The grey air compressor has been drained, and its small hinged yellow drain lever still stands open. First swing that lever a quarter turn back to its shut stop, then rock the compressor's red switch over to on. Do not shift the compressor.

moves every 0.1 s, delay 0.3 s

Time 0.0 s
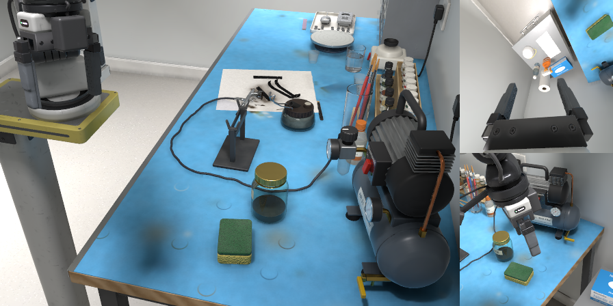C535 R451570376501598480569514571068

hold
R503503500499498500500
R508507501498494501500
R515512501496489501500
R521517501495485501500
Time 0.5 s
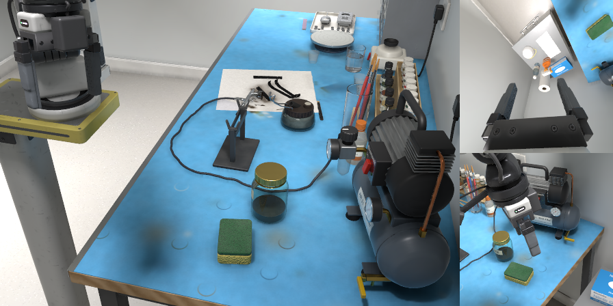C535 R452570376501598479569514571068

R524520501494483502500
R525521501494483502500
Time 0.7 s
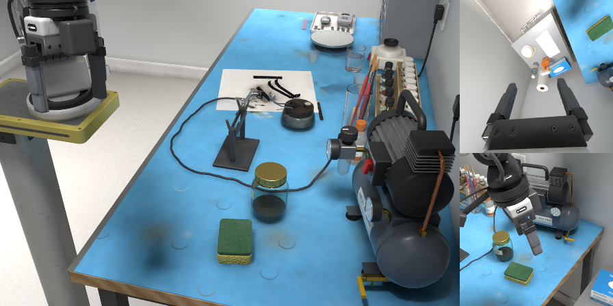C535 R454572376502597478565516575068

R526522501494482502500
R526522501494482501500
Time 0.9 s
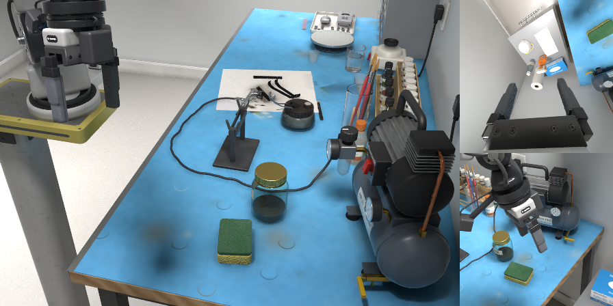C535 R459576376504596474555520581068

R527523501494482501500
R527523502495482501500
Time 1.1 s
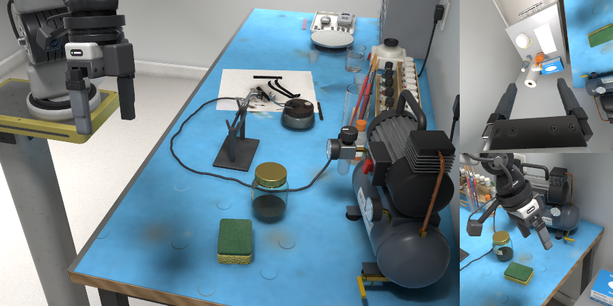C535 R464581376505595470544525586068

R527523502495482501500
R527523502495482500500
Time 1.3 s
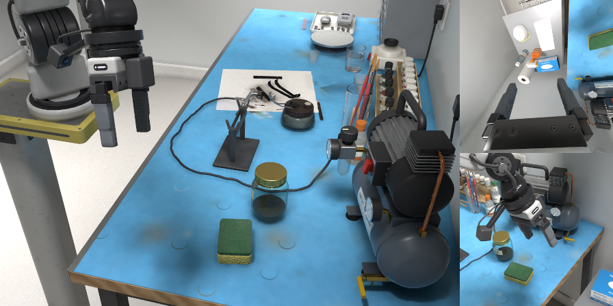C535 R469586376509594467532529590068

R528524502495482500500
R528524502495482500500
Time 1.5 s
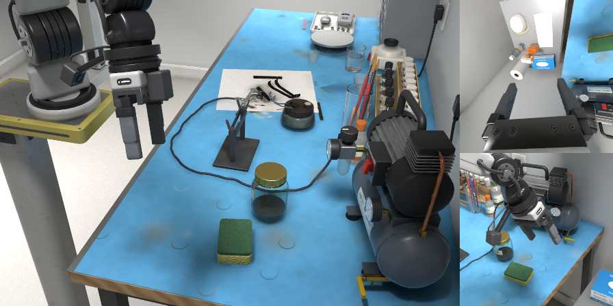C535 R475591377512593465520533592068

R528524502495482500500
R529524503495482499493
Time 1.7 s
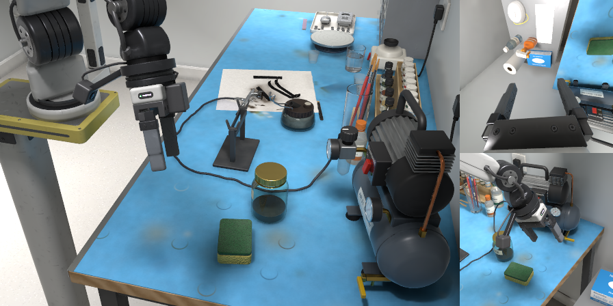C535 R481596377517591463507536593068

R529524503495482499500
R529524503495482499493
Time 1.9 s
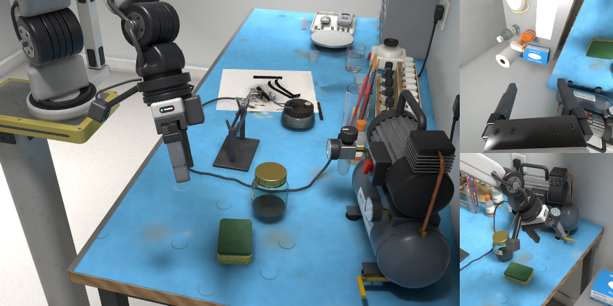C535 R487601378522590462495540592068

R529525503495482498500
R529525504495482497494
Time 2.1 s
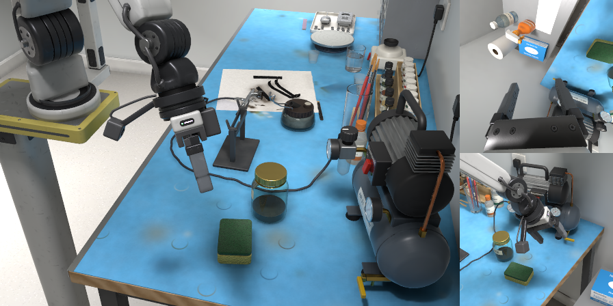C535 R493606378527588462483543589061

R529525504494483497500
R529525504495483497493
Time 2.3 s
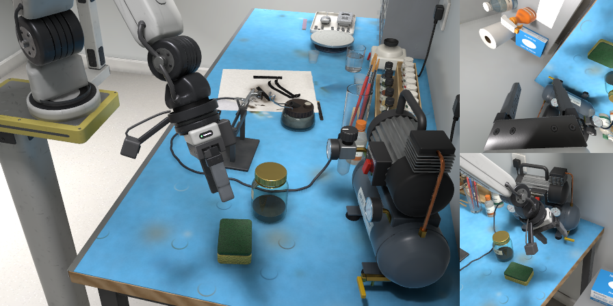C535 R499611379533587463472547584054

R528525504495482497500
R528525504495482496494
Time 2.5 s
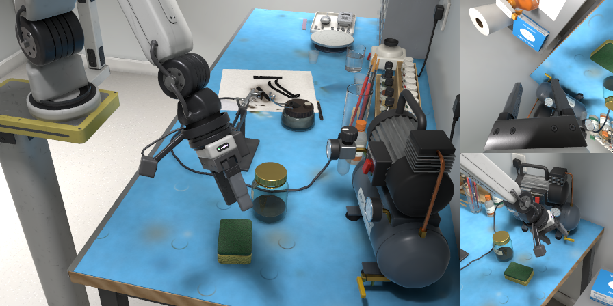C535 R506617380540585464462550578048

R527525504495483495500
R527524503495483495493
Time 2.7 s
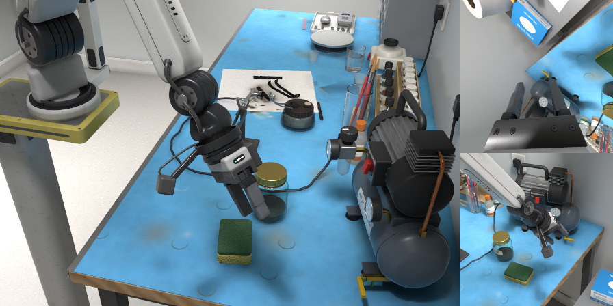C535 R512622381546582466454554570041

R527523503494483495500
R526523503494483494494
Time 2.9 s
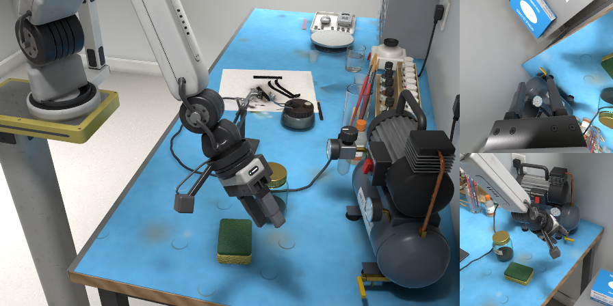C535 R518627381552580470447558561035

R525523503494483493500
R524523502494484493500
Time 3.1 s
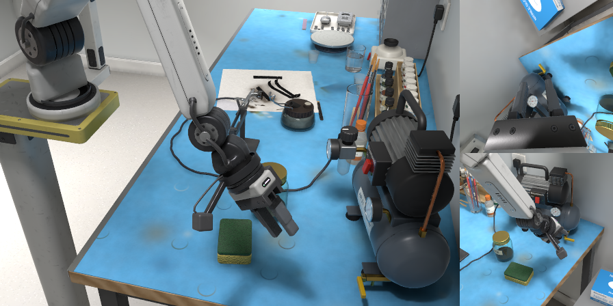C535 R523633382559576474442563552028

R523522502494484493500
R522521502493484493500
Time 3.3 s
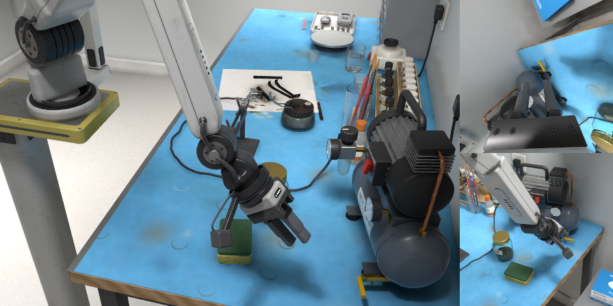C535 R529637383565572478439567542022

R521521502493484493500
R520520502493485492500
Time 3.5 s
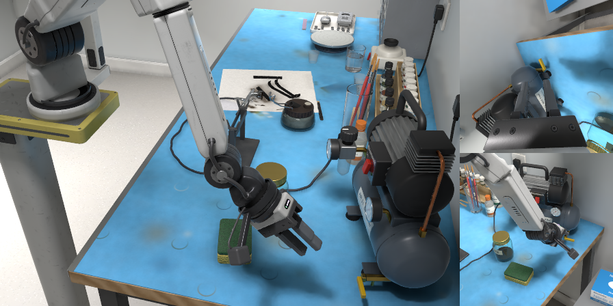C535 R534642383571568483438572531022

R516518502494487493500
R512514502495489494500
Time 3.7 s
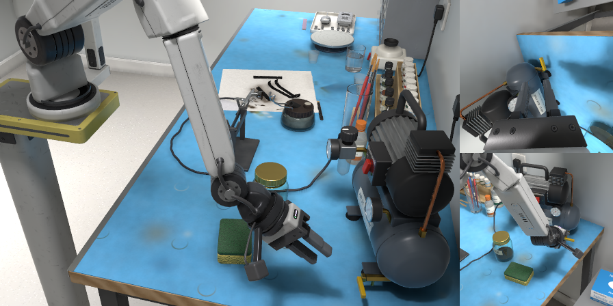C535 R539647384576564489439577520022

R507509501497493496500
R504504501498496498500
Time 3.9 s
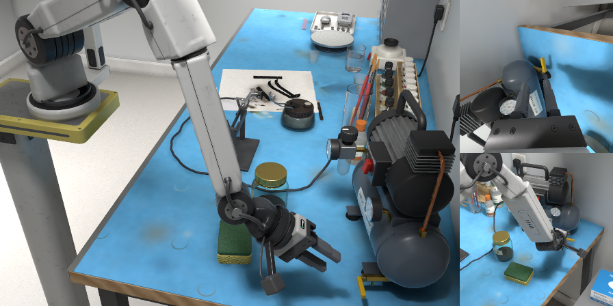C535 R543651384581559494442581509022

hold
R501501500
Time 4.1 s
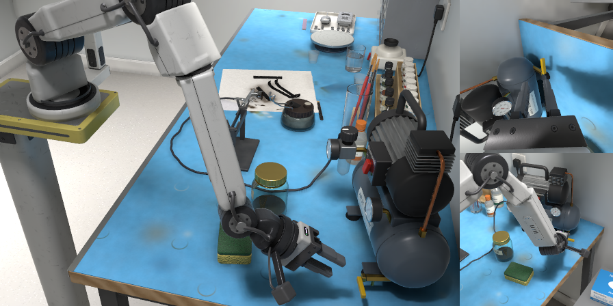C535 R545654385583555498445583502022

hold
R500500500
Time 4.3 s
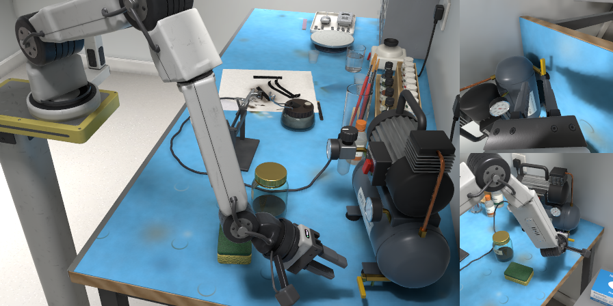C535 R546654385584554500446584500022

hold
hold
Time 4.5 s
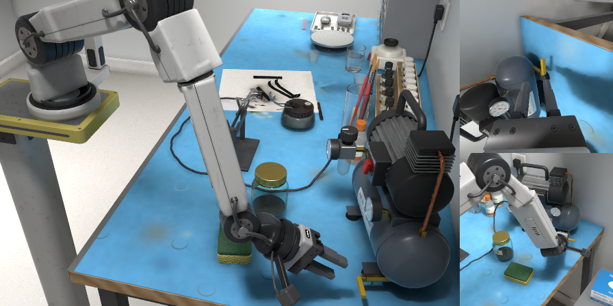C535 R546655385584554500446584500022

R500501500
R503507497500500499500
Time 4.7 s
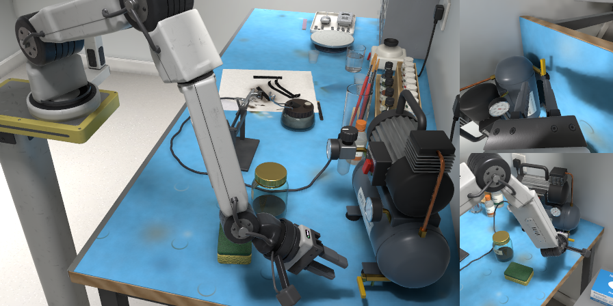C535 R546655385584554500446584500022

R506513495500500498500
R510518494500500496500
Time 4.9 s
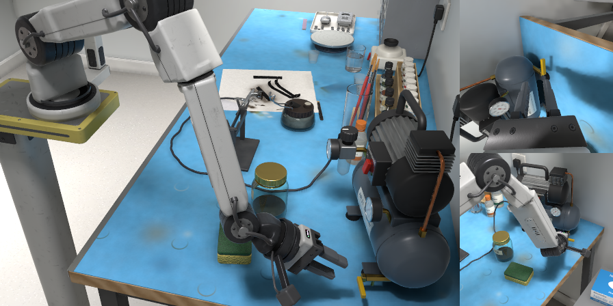C535 R546655385584554500446584500022

R514519494500501495500
R515516495500501495500
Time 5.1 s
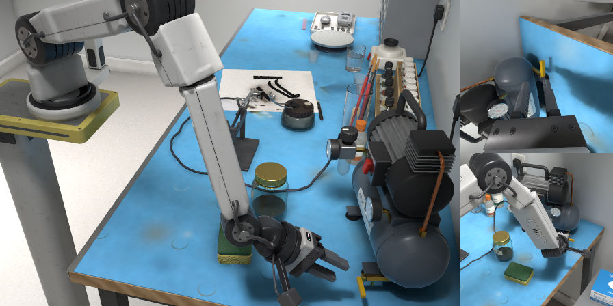C535 R547657384584554500446584500022

R515512497500500496500
R515509498
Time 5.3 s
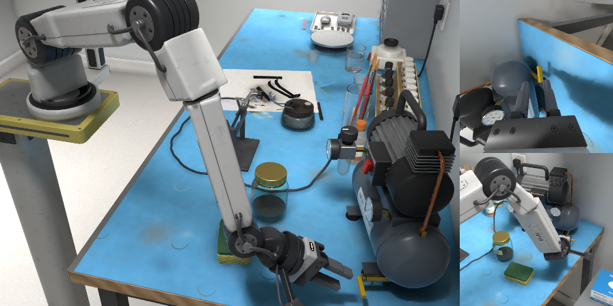C535 R549661383586551499449586500022

R514508499
R512506500
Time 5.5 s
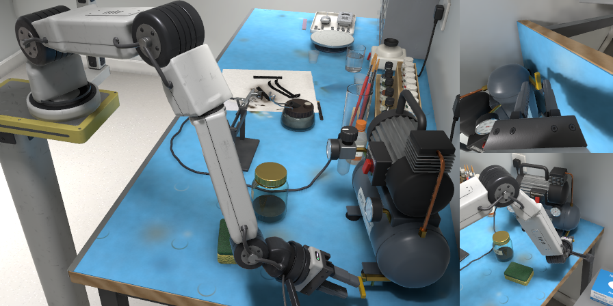C535 R553664382588548499452588501022

R509504501
R506500500
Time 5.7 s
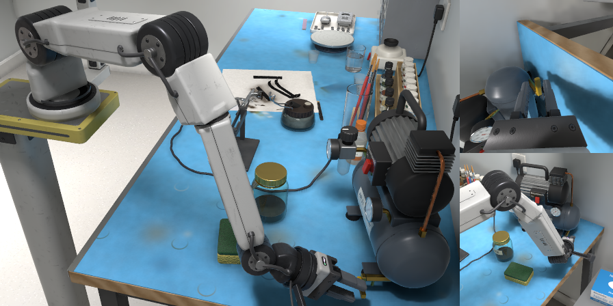C535 R556666381588547499453588501022

R504496500
R502492500
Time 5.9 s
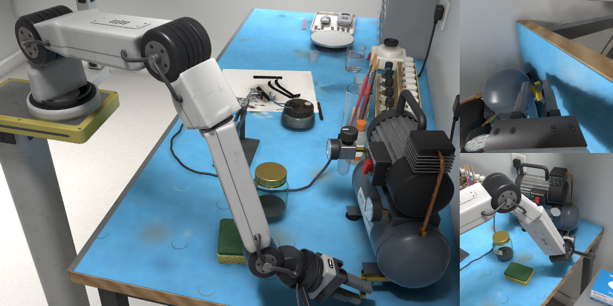C535 R558667381588547499453588501022

R501489500
R501486501
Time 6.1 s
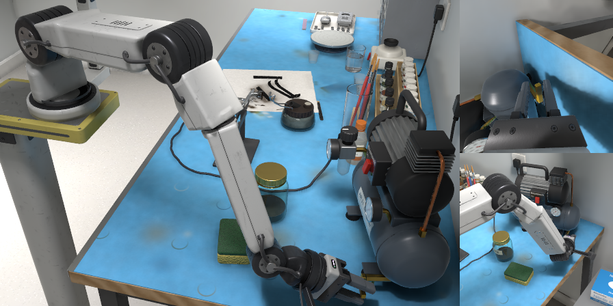C535 R559667382588547499453588501022

R501487503
R502488505
